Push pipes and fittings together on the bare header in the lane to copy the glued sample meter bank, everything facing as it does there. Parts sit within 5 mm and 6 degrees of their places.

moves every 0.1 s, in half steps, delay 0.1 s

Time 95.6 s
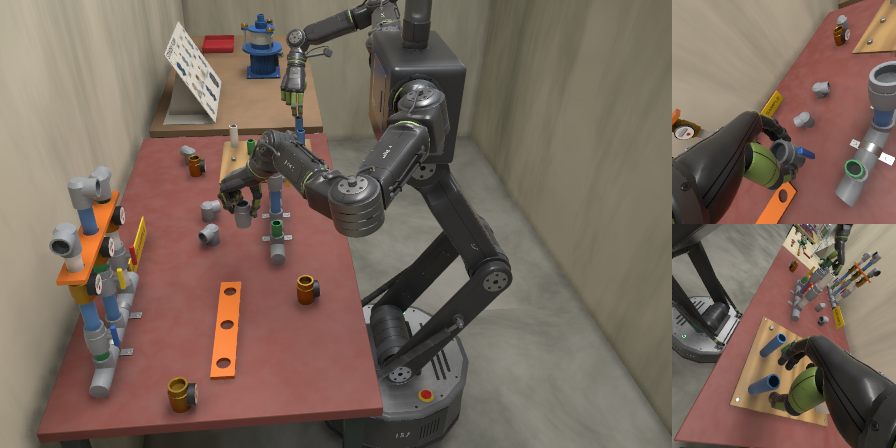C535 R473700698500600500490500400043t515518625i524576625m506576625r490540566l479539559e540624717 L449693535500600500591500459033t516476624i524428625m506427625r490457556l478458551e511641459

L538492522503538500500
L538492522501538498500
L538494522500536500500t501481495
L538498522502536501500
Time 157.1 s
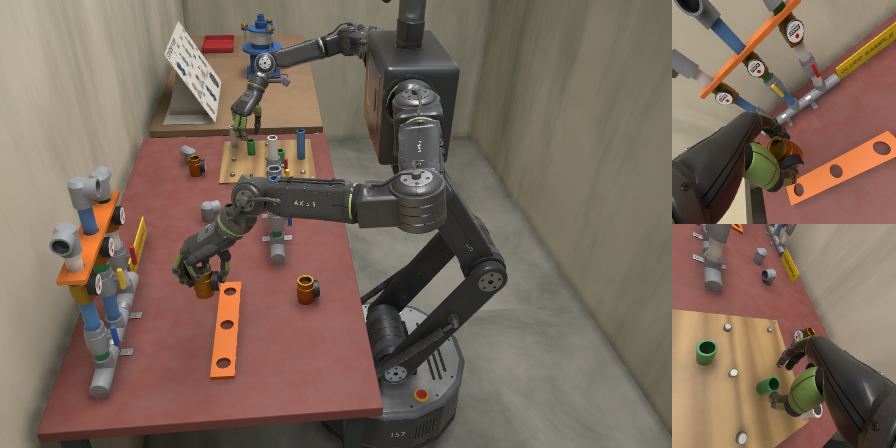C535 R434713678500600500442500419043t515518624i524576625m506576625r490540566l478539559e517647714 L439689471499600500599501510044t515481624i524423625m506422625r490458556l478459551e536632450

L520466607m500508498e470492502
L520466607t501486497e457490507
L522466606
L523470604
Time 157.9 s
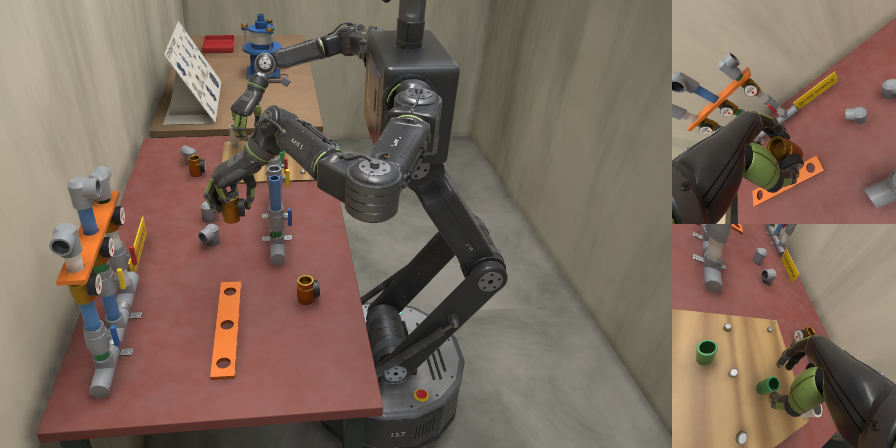C535 R434713678500600500442500419043t515518624i524576625m506576625r490540566l478539559e517647714 L447676517499600500599501510044t515481624i524423625m506422625r490457556l478459551e515630456

L522472606
L522474606502500501500
L522474606
L522474606e411476595
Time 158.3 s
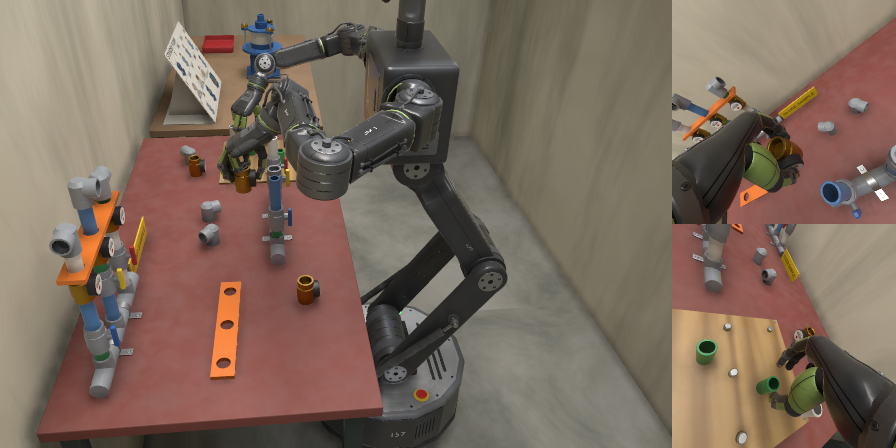C535 R434713678500600500442500419043t515518624i524576625m506576625r490540566l478539559e517646714 L451671541499600501599501510043t515481624i524423625m506422625r490457556l478459551e494626468

L522476606e419472604
L522478606e429476614
L522478606e443464613
L522478606e459444615
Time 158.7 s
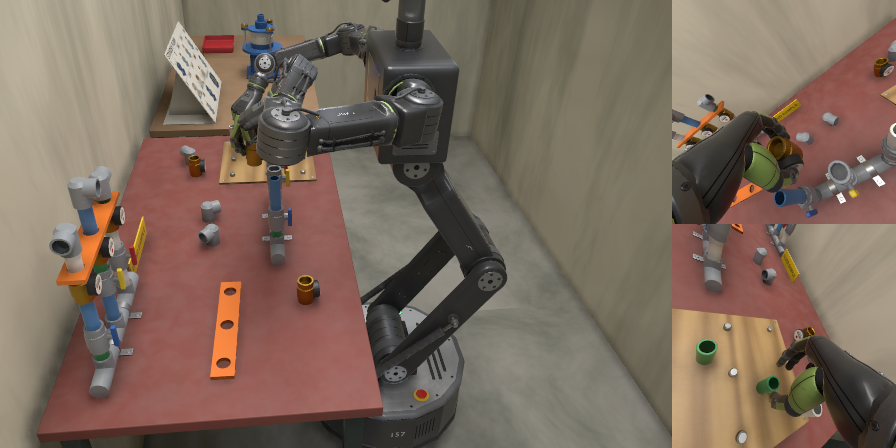C535 R434713678500600500442500419043t515518624i524576625m506576625r490540566l478539559e517646714 L455666565498600501599502510043t515481624i524423625m506422625r490457556l478459551e476621490

L523480604e473436619
L524482602e483450616
L521486590e492462601
L516492574e502464582
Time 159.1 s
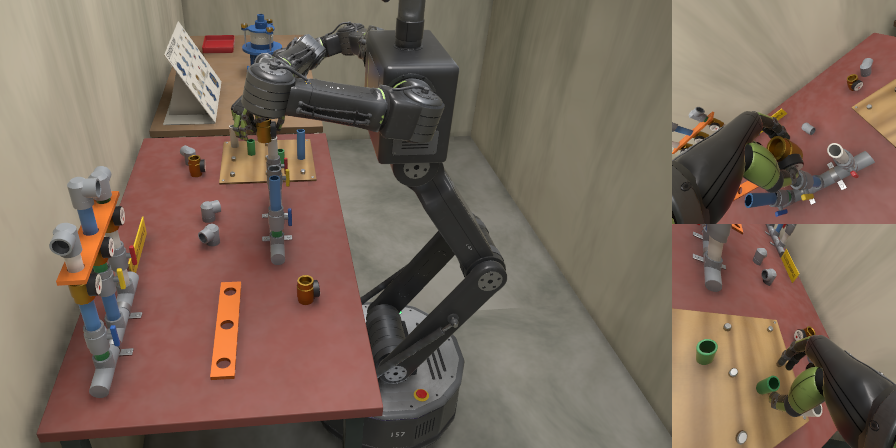C535 R434713678500600500442500419043t515518624i524576625m506576625r490540566l478539559e517646714 L459662588498600501599502511043t515481624i524423625m506422625r490457556l478459551e469609515

L510498549e504476556
L507500526
L505500509
hold
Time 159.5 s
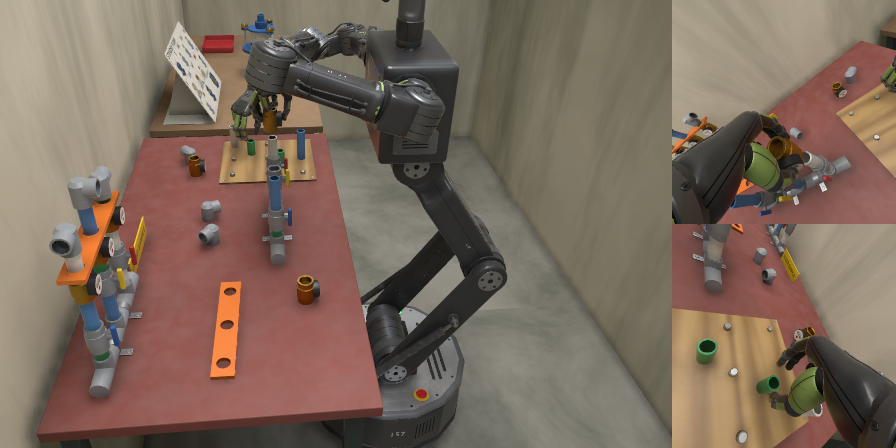C535 R434713678500600500442500419043t515518624i524576625m506576625r490540566l478539559e517646714 L461662600498600501599502510043t515481624i524423625m506422625r490457556l478459551e469604528

Lt502486498m500508499
hold
hold
hold
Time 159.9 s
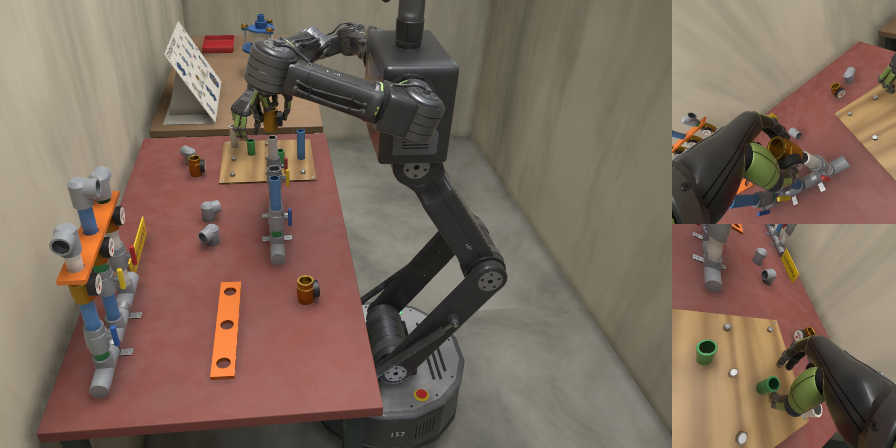C535 R434713678500600500442500419043t515518624i524576625m506576625r490540566l478539559e517646714 L461662601498600501599502510044t515481624i524423625m506422626r490457556l478459551e469605528

Lt500487497m500507498
Lt500488498m500506499
Li500505499
L502498497
hold
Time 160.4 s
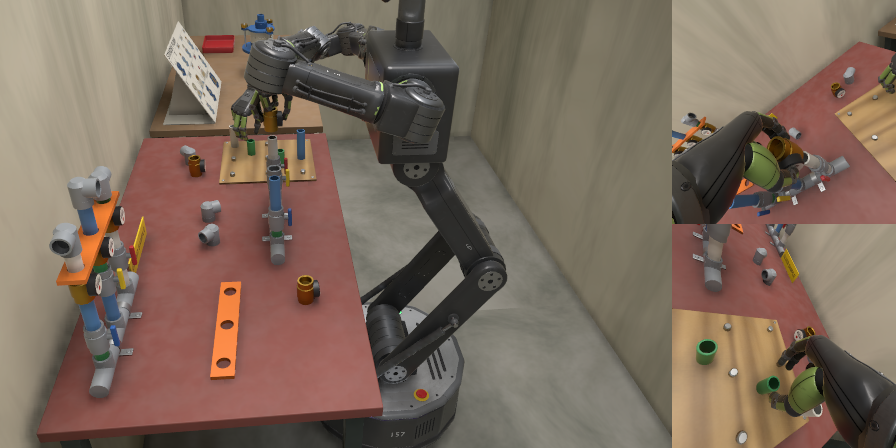C535 R434713678500600500442500419043t515518624i524576625m506576625r490540566l478539559e517646714 L461662601498600501599502510044t516481624i524423625m506422626r490457556l478459551e469605528

L502496497
hold
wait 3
R501500498 L503500500
R503504500 L503504500
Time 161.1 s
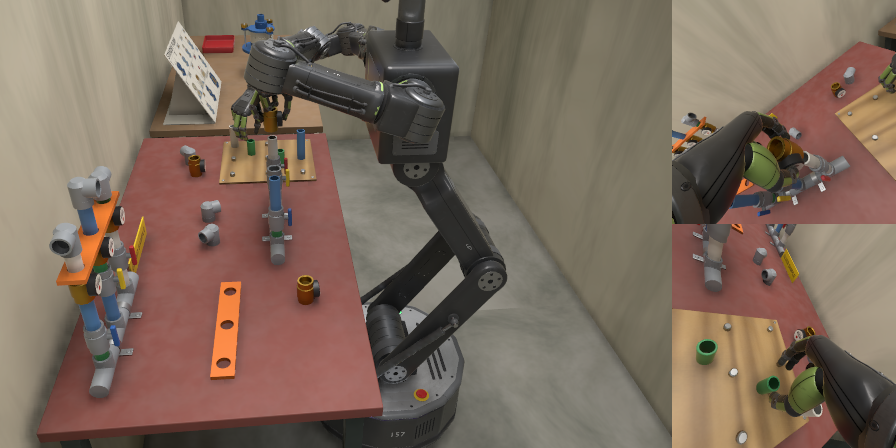C535 R434713678500600500442500419043t515518624i524576625m506576625r490540566l478539559e517646714 L461662601498600501599502510044t515481624i524423625m506422626r490457556l478459551e469605528

R503506500 L503508502498502499500
R503508500 L503508502
R501508498 L503506502498502499500
R501508498 L502506501498502499500
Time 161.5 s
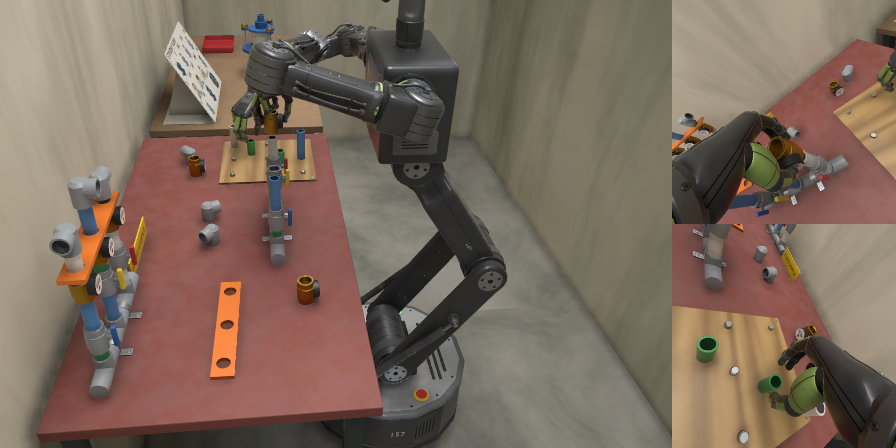C535 R434715678500600500442500419043t515518624i524576625m506576625r490540566l478539559e517647714 L461665601499600500600501509044t515481624i524423625m506422626r490457556l478459551e469606529

R503506500 L503508500498502499500
R503506500 L504508501498502499500
R503508500t500501500 L503508502498502499500
R503508500t500509499i500496500m500497500r500500499l501500499 L502508501
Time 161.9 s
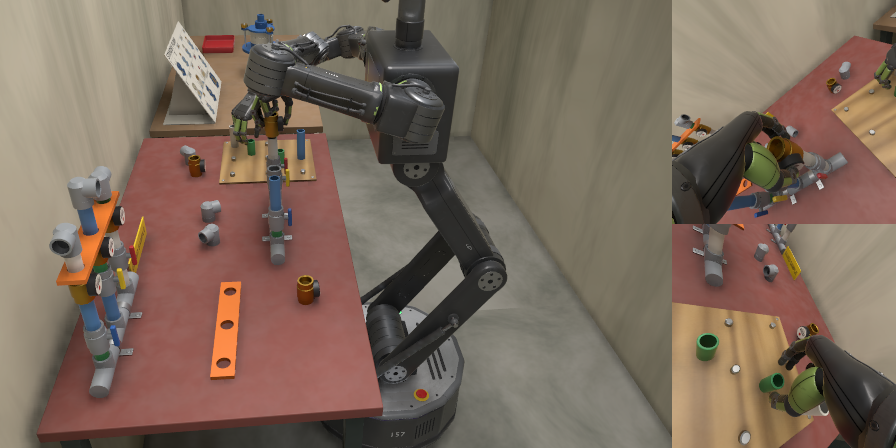C535 R434717678500600500442500419043t515518624i524576625m506576625r490540566l478539559e516648713 L461667602500600499600500508044t515481624i524423625m506422626r490457556l478459551e469607530

R503508500t500505500m500496500r501500500l501500500 L501508498
R502508497i500496500r501500500 L502508497
R502508497t500503500r500501500 L504508498
R502508497t501515497i499493499m500494499r499500498l500501498 L504506498
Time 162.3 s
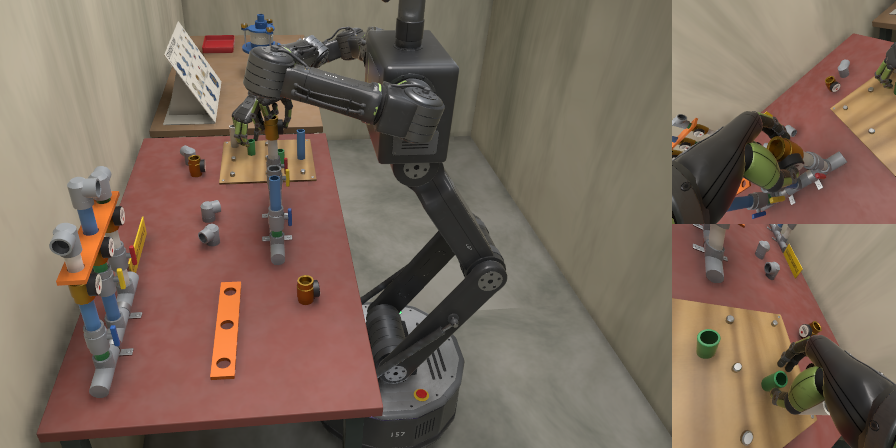C535 R434719678500600500442500419034t515523624i524572625m506573625r491540566l479539559e516650713 L461669602501600499600499507044t515481624i524423625m506421626r490457556l478459551e468608531

R502508497t500504499i500498500m500498500r499500500l500501500 L502506497
R501508498t501511498i500494499m500494499r500500498l500501498 L502506497
R503508500t499490502i501503501m500502501r500500501l500500501 L501506498e496518505
Rt499489502 L503506500t499489498i499504500m501507498e493528502
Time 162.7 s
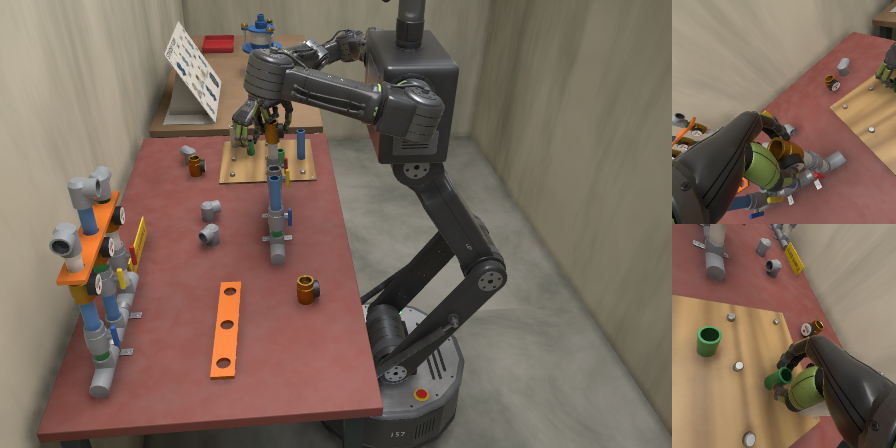C535 R434722678500600500442500419021t516532623i523567625m506568624r490540565l479540558e516651713 L461671602500600499600500507043t516481624i524424625m506421626r490457556l478459551e468609531

Rt499487502 L503506500e495524503
Rt500496500 L502508497e498514503
Rt500501500 L502508497
L502496497t500488498
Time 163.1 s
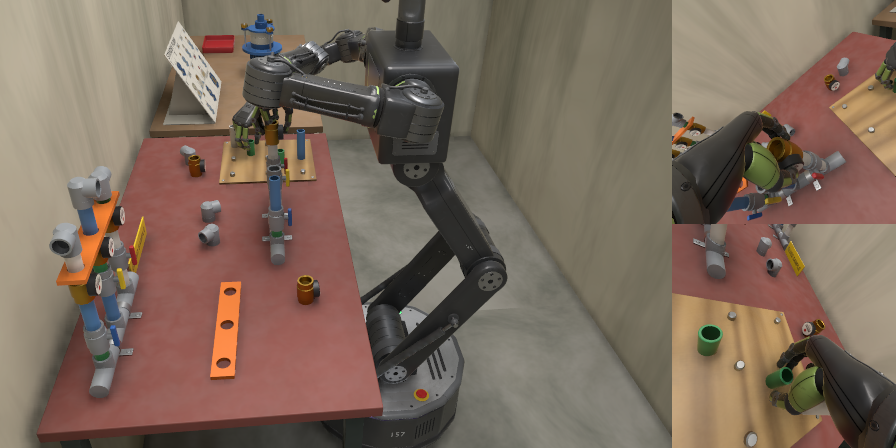C535 R434722678500600500442500419036t515520625i524571626m506571625r490540566l479539559e516652712 L461673602500600499600500507043t515481624i524424625m507422625r490457556l478459551e467614531

hold
R501498498
hold
hold
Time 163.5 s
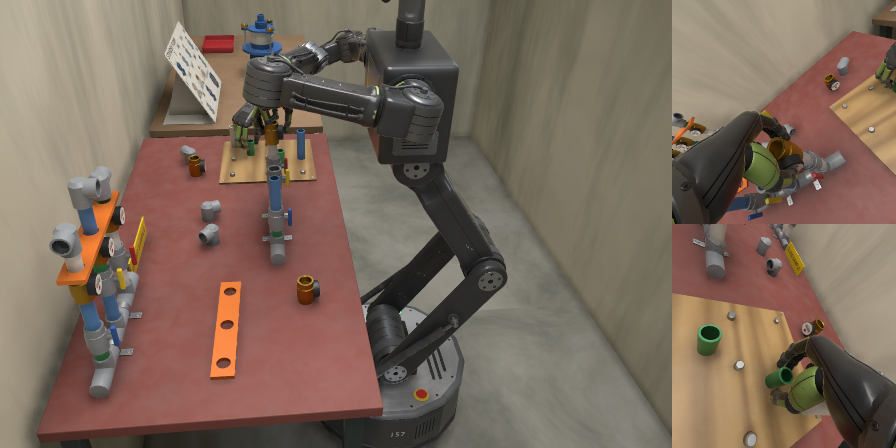C535 R434722679500600500442500419034t515522625i524571626m506571625r490540566l479539559e516652712 L461672602501600499600500507044t514481624i524424625m507421625r490457556l478459551e467614531

hold
R501498496 L504500498t501492499i499503500m500505499
R499498494t500502500i500499500 Lt500498500i500501500m500501500
Rt501507498i499496499m500497499 Lt500502500i500498500m500498500
Rt500505500i500496500m500495500 L502498497t500501500i500499500m500499500
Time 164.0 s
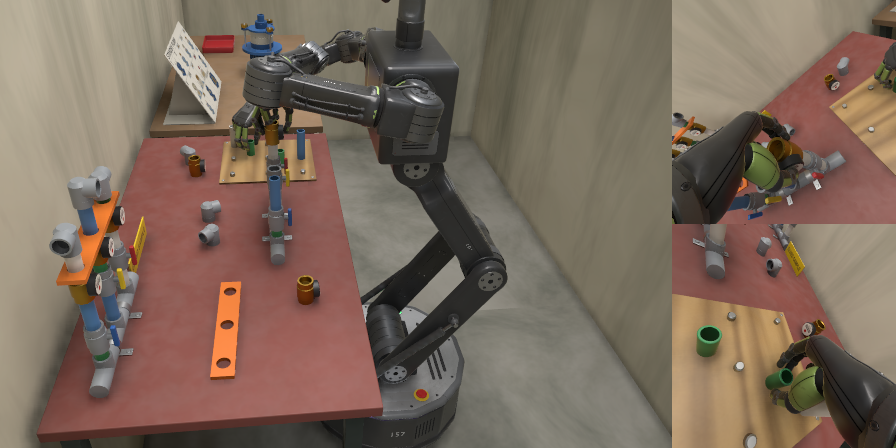C535 R434722678500600500442500419033t515523625i524570626m506571625r490540566l479539559e516652712 L461673602500600499600500507045t515482624i524424626m507421626r490457556l478459551e467614531

Rt501510498i499495499m500495499r500500499 L502496497t500502500i500497500m500497500
Rt500501500i500497500m500497500r500500501 Lt500501500i500499500m500499500
R501496498t500505499i500497499m500498499r500499500 L501496498t500506500i500495500m500496500r500501502l500501502
R501494498t501515495i499492498m500492497r500500498l500500498 L501492498t500507500i500494500r501503503l500501504
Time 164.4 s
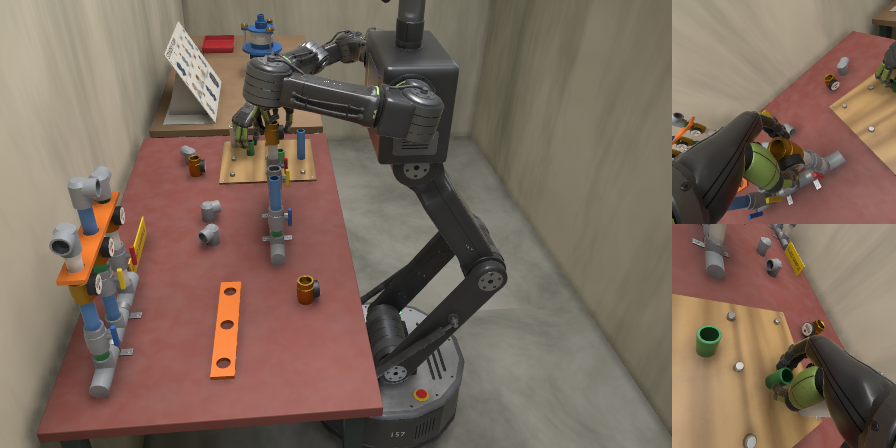C535 R434722678500600500442500419022t516529624i523566625m506567625r490540566l479539559e516652712 L461672602501600499600499507049t514484624i524421625m507418626r490457556l478459551e467614531

Rt503529488i498486495m500486494r500500497 L501482498t500509500i499492500m500494500r500502506l500501503
R502492497t504534485i498483494m499483493r500500497l501500497 L502468497r500501504l501501505
R502478497t504532486r500500497 L504440495500504500500l501501504e512452491
R501460498i497482494m499482493r500500497l501501498 L503416490500510500500t501498500m499500500r500500505l501501504e522424479
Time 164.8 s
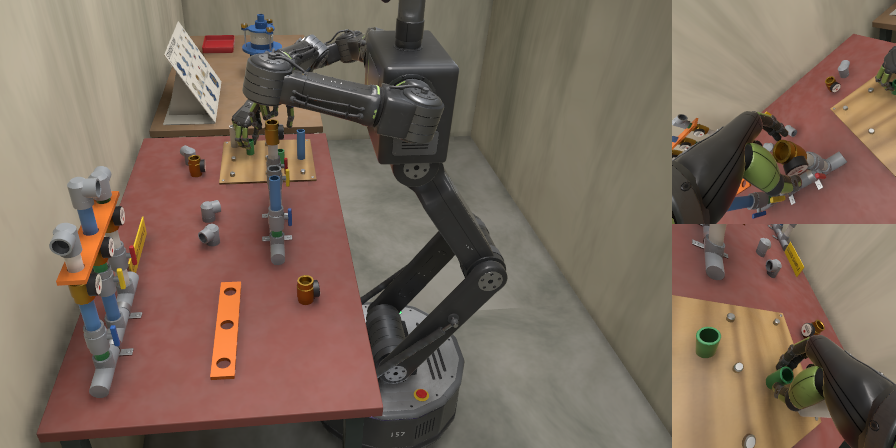C535 R434721678500600500442500419017t516533623i524564625m506565624r490540563l479539557e516652712 L461667602501600499600499507065t514493624i524413626m507413626r490460561l478460556e467612530

R502432497500498500500m500483493r500500497l501501498 L508404471500518500500t501489500i500505500m499505499r500500503
R506408492500496500500t503530486i497483494m500484493r500500497l500500498 L515408448500526500500t501496500i500504500m500505500r500500504
R507392485500496500500t503528488i498485495m501486494l500500498 L519424424502528501500t501487499i500507500m500507499r500500501
R508390476500494500500t502526489i498486495m501487494r500501497l500500498 L520442409502528501500t500503500i500501500m500501500r500500501
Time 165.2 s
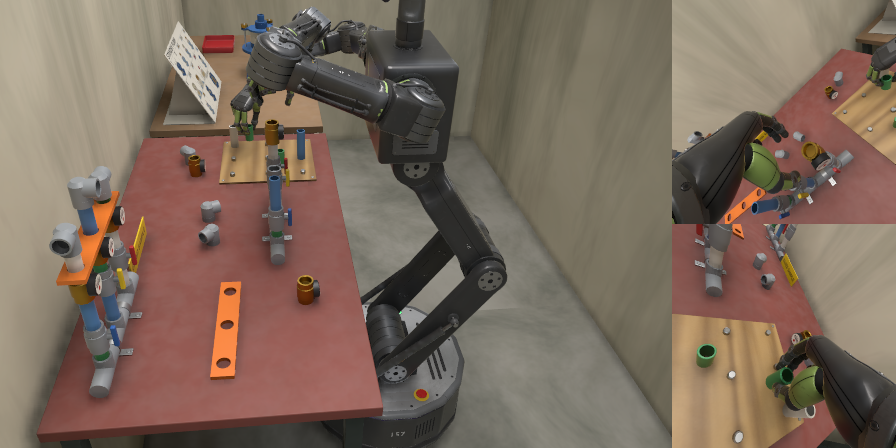C535 R434706677500600500443500418017t516532623i523564625m505564625r490540560l479540554e517645714 L463648595500600499600500492055t515487624i523417626m506417625r490460565l479461559e472599520

R509392466499494502500t502524491i498487496m501488495l500501498 L524458402500528500500
R512396459497494500500t502522491i498488496m500489495 L524472397500528500500
R517402450498494499500t502521492r500501499l500501499 L526484396500528500500
R518406441500494500500t501520493i499489497m499489496l500501499 L527494394498528499500e570538377
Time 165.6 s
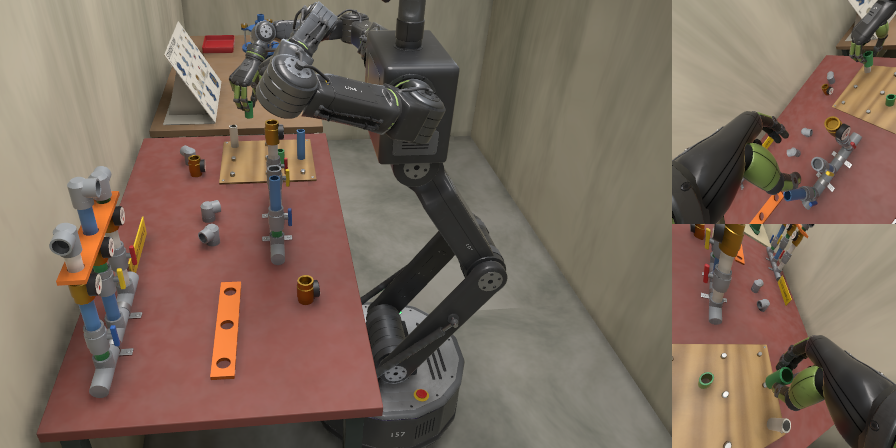C535 R436683669499600499447499415018t516532623i523564625m506565625r490541557l478541552e518638716 L468640573499600499596501471056t515489624i523418626m506417625r490460566l479461559e480601493

R520414429500494500500r500501499 L527504394498528499500
R523422422t502522492r499501499 L527514394501528498500
R525432413498496499500 L524524394501528498500
R526438408497494500500t502521493r499501499 L524530397500528500500
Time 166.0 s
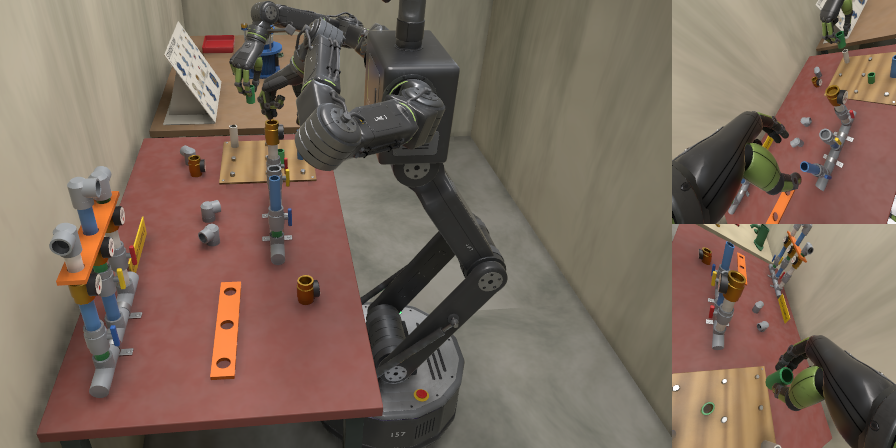C535 R441665654499600499450499414018t515532623i524564625m506565625r490542556l478542551e512641714 L474642550500600500587500451057t515489624i523417626m506417625r490460566l479461559e499612467

R527448404499494502500 L524538402500528500500
R529456401500494500500 L524546404500528500500
R529464398498494499500 L523556409500528500500
R530472397497494500500t502520493m500490496r500501500 L521564415500528500500
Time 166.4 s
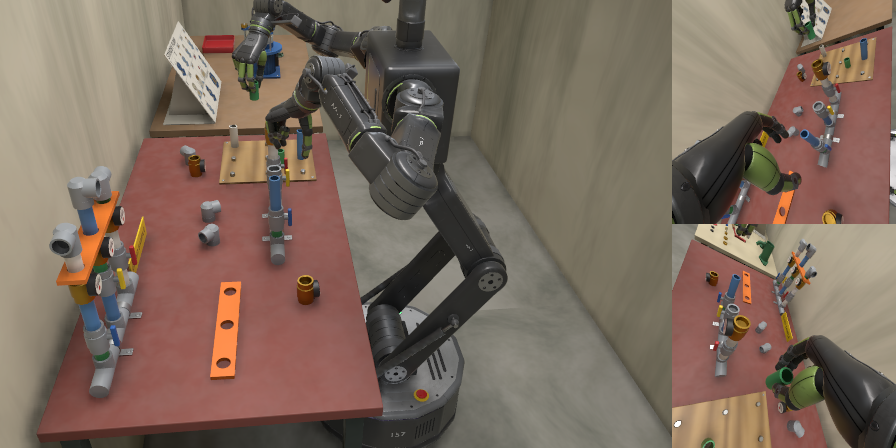C535 R446655632499600498454498411018t515532624i524564625m506565625r489542556l478542551e497646707 L479651529500600500575500434057t515489624i523417626m506417625r490460566l479461559e530626451

R531482395499494502500t502519493i498490497 L518572422500528500500
R531490395499494502500 L517578430499528502500
R531500395497494500500 L515584438499528502500
R530508394497494500500 L513588447499528502500e536498506
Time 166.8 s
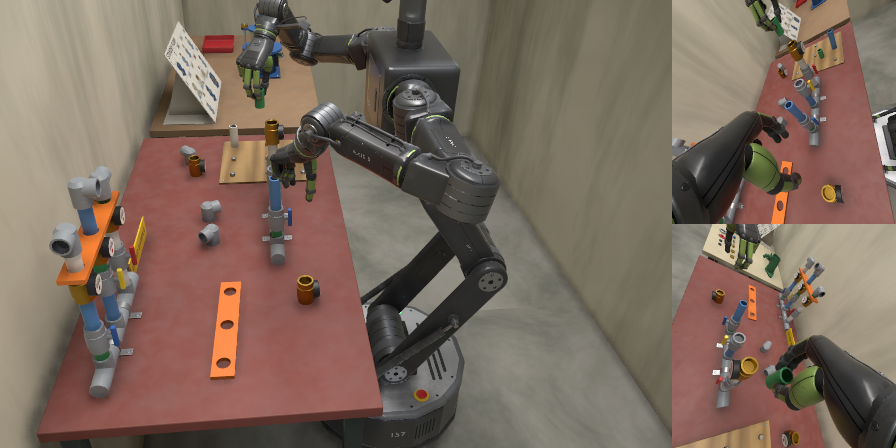C535 R453652609498600497457497410018t515532624i524564625m506565625r490543556l478542551e480648693 L483668513500600500560500420057t515489624i523417626m506417625r490460566l479461559e556627451

R529518398497494500500 L512594456499528502500e516504502
R529530401497494500500 L508598463499528502500
R527546407497496500500 L509602472500528500500
R524558420497496500500 L508600481500528500500
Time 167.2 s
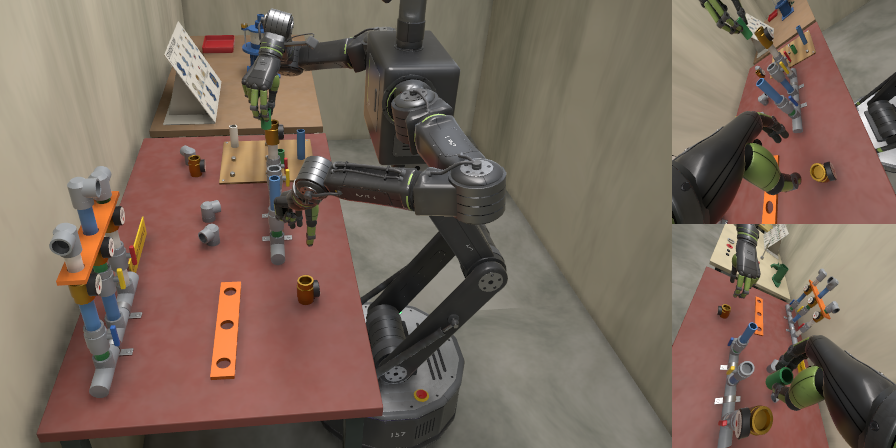C535 R459657586499600496461496408018t515532624i524564625m506565625r490543556l478542551e468650676 L485690503500600500542500409057t515489624i523417626m506417625r490460566l479461559e560627451

R519564444497496500500 L505588491499524502500
R511562466497496500500 L502572497499520502500
R508548486 L503548500499514502500
R505530497499498502500 L503526502499508502500
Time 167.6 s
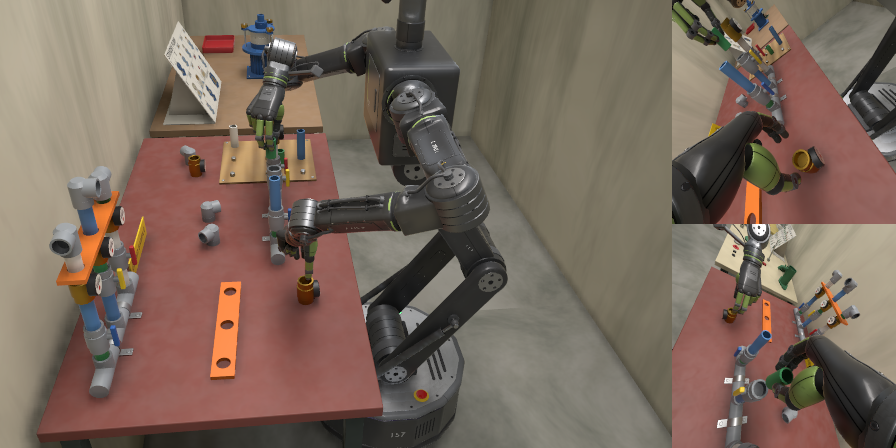C535 R462671574499600495464495407018t515532624i524564625m506565625r490543556l478542551e466659666 L485708500500600501526501403057t515489624i523417626m506417625r490460566l479461559e552630450

R503514502 L503510502
L502502501500502500500
hold
hold
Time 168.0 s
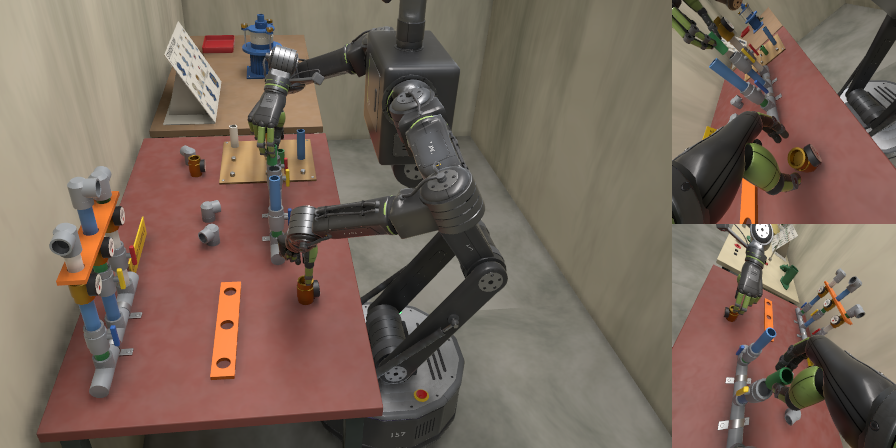C535 R462674574499600495465495407018t515532624i524564625m506565625r490543556l478542551e467661667 L486711500500600500523500403057t515489624i523417626m506417625r490460566l479461559e550631450

Rt503520493i498489496
hold
hold
hold
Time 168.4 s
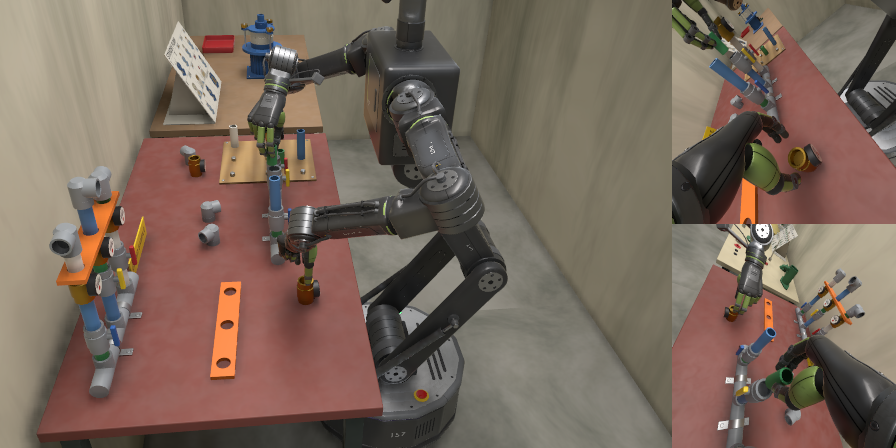C535 R462674574499600495464495407018t516531624i524564625m506565625r490543556l478542551e468661667 L485711500500600500523500403057t515489624i523417626m506417625r490460566l479461559e550631450

Rt503521492
R500498503 L501496506
hold
Rt502522492i498488496m500489495
hold
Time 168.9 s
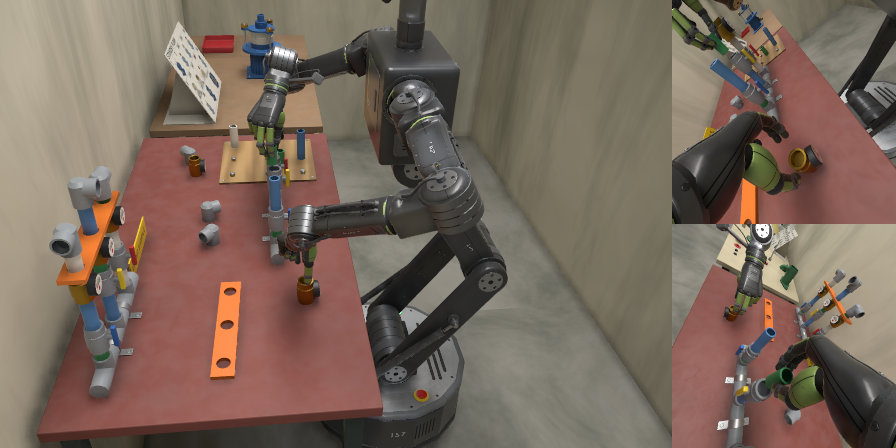C535 R462674574499600495464495407018t516532624i524564625m506565625r490543556l478542551e468661667 L485711501500600500523500403057t515489624i523417626m506417625r490460566l479461559e550631450

hold
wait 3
L503500502
L503506502
L503508502
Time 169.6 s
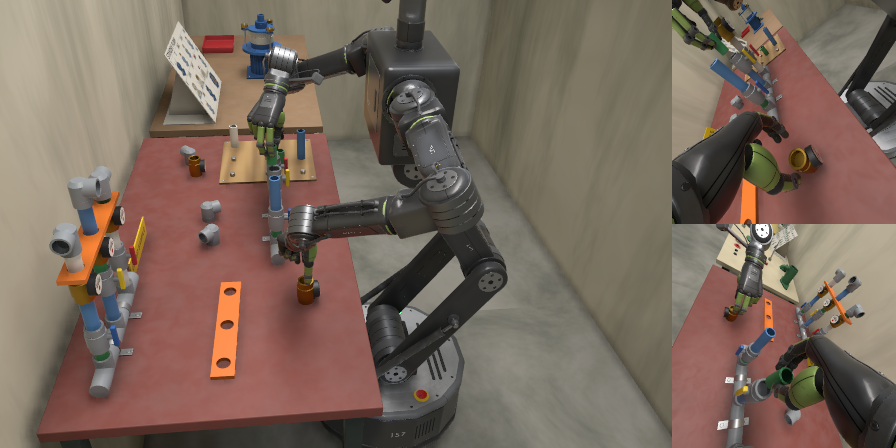C535 R462674574499600495464495407018t516532624i524564625m506565625r490543556l478542551e468661667 L485711501500600500523500403057t515489624i523417626m506417625r490460566l479461559e550631450

L503508502
L504508501
L504510501
R505500504 L502508501
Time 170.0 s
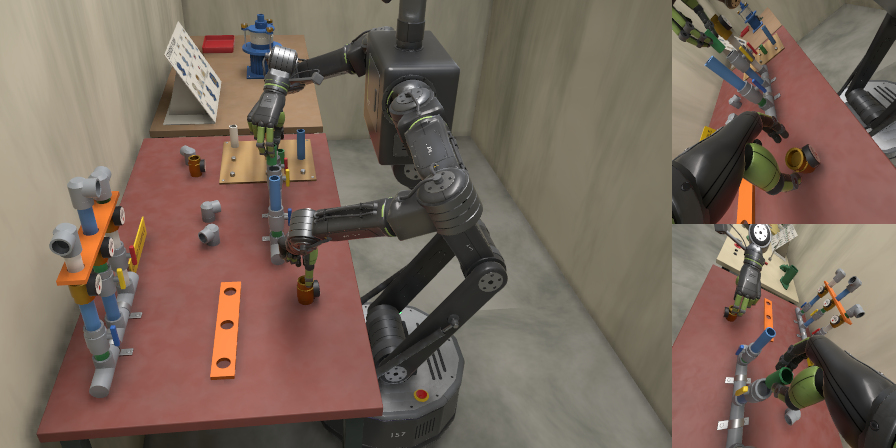C535 R462674574499600495464495407018t516532624i524564625m506565625r490543556l478542551e468661667 L486713501500600500523500403057t515489624i523417626m506417625r490460566l479461559e549631450

R505504506501500498500 L502508501
R504506508 L503508502498498499500
R504506508501500498500 L503508502
R505508506 L503508502
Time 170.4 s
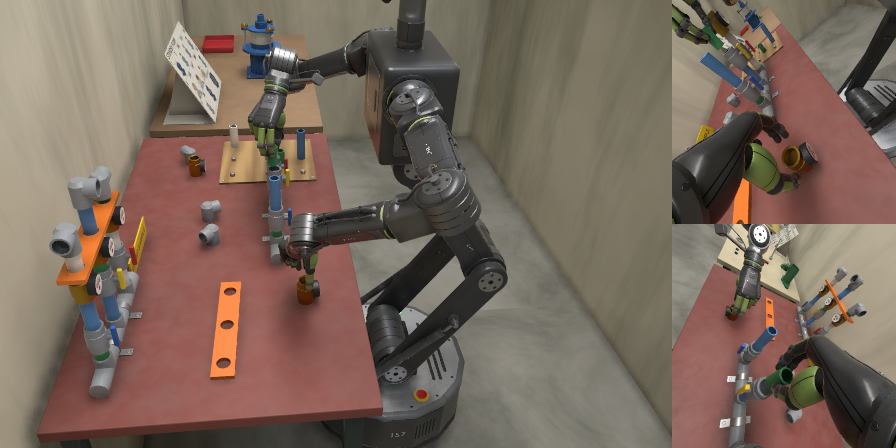C535 R462675575499600496464496407018t516532624i524564625m506565625r490543556l478542551e468662668 L486716501500600500524500403057t515489624i523417626m506417625r490460566l479461559e548632450

R505508506501500498500 L504508501
R505508506 L502508501
R503508505 L502508501
R502508504 L502508501t500498500
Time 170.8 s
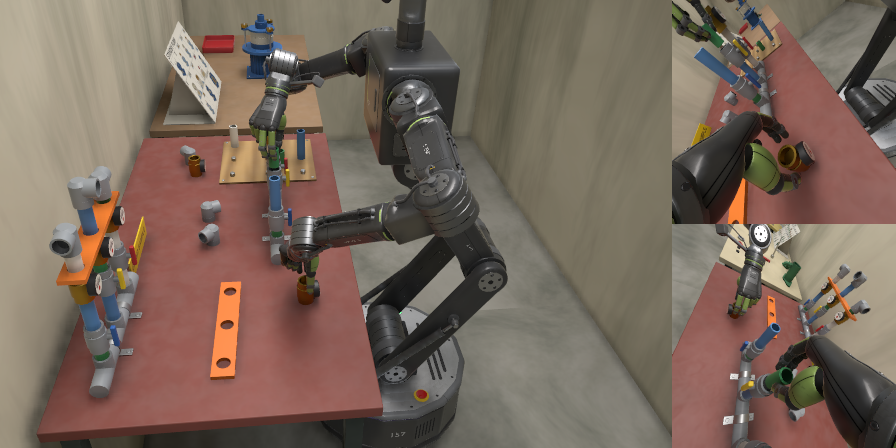C535 R463677576501600497464497407018t516532624i524564625m506565625r490543556l478542551e469663669 L486718501501600500524500403057t515489624i523417626m506417625r490460566l479461559e547632450

R503506502 L502508501t500491500i500504500m500504500r500500499
R502506501 L503508502t500495500i500505500m500505500r500500501
R502508501 L503508502t500498500i500501500m500501500
R502508501 L500508503t501488498i500507499m500507499r500500499l500500499
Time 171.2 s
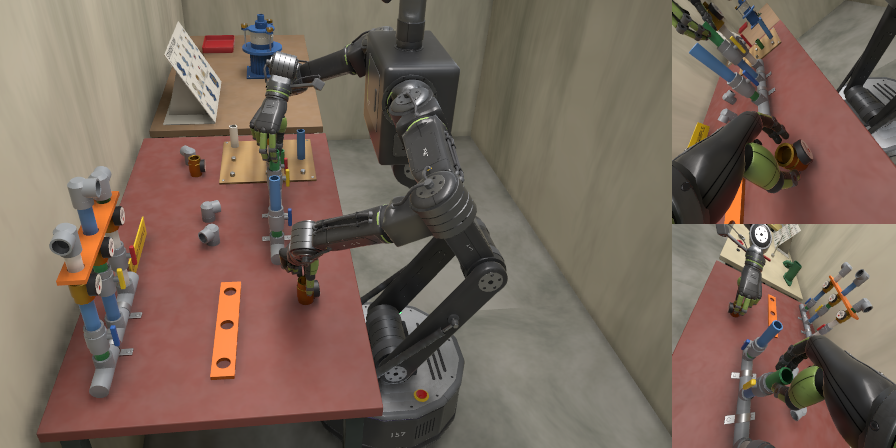C535 R463679576501600497464497407018t516532624i524564625m506565624r490543556l478542551e470664669 L486720501501600500524500403048t515483624i523420626m506420625r490460565l479461559e547633450

R503508502 L500508503t500501500i500501500m500501500r500500499l500500501
R502508504 L502508501r500500499
R502508504 L502508501r500500501l500500501
R502508501 L502506501
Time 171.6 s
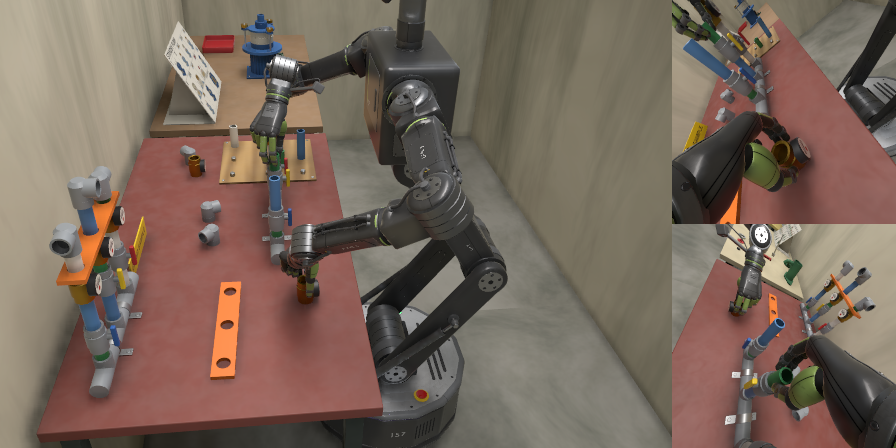C535 R463681576501600497464497407018t516532624i524564625m506565624r490543556l478542551e471665670 L486722501501600500524500403044t515482624i523423625m506423625r490460565l479461560e545634450

R502508501
R502506501
hold
R500498503t501522492i498487496m500489496
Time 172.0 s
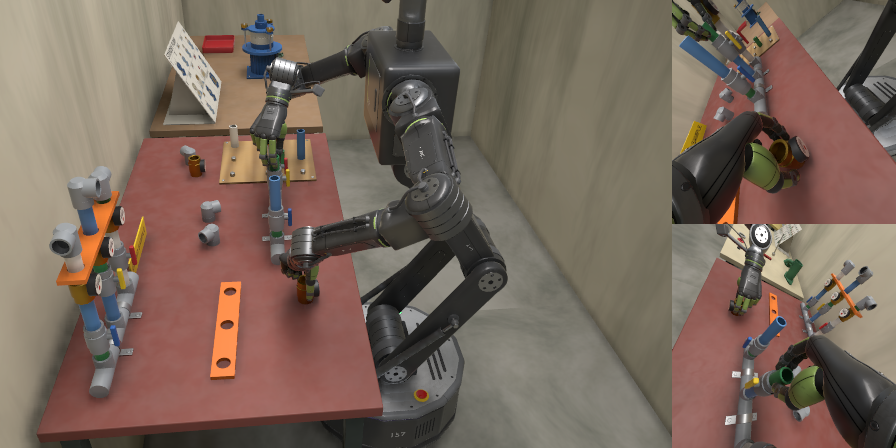C535 R463683576500600496464497407018t516532624i524564625m506565624r490543556l478542551e471666670 L486724501501600500524500403047t515484624i523422626m506422625r490460566l478461560e545634450

hold
hold
R503500502
hold
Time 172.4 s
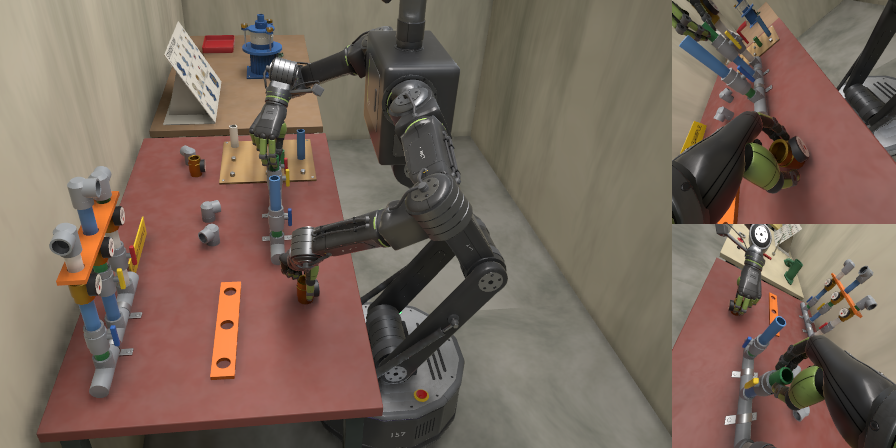C535 R463682576501600497464497407018t516532624i524564625m506565625r490543556l478542551e471666670 L486724501501600500524500403047t515485624i523422626m506422625r490460566l478461560e545634450

hold
Rt501516495i498491497m500492497 L499498504
Rt500505499i499497499m500498499 Lt500498500i500501500
Rt500499500i500501500m500501500 L499498504t500493500i500503500m500502500r500500499l501500499
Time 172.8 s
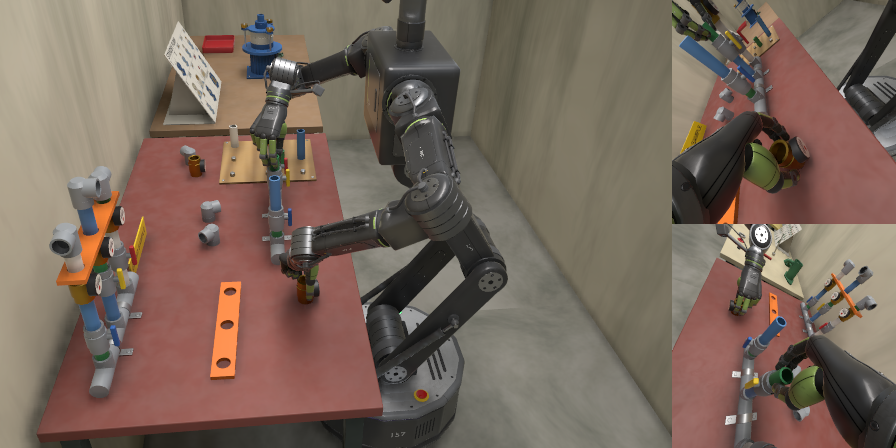C535 R463682576500600497464497407018t515531624i524564625m506565625r490543556l478542551e471666670 L486724501501600500524500403047t515484624i523422626m506422625r490460566l478461560e545634450

Lt500496500i500504500m500504500r499500500l501500500
R503498502t500498500i500503500m500502500 Lt500490498i500505499m500505499r500500499l500500499
Rt500500499i500501500m500501500 Lt501481495i499510498m500509498r500500497l500500497
R500496503t500494500i500505500m500505500r500499502l500499501 Lt502472492i499513497m500512496l501500497
